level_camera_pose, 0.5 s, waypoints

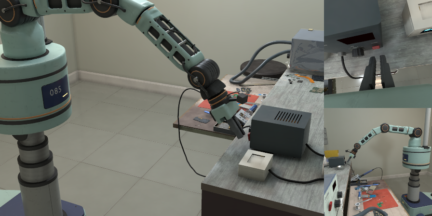R 234 630 1188, 51 82 -26, -45 0 -89, 9. Camera 1490, -1 40 92, 100 2 0
R558658547551582474455500411009

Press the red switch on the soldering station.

R546647553551582474455500411078
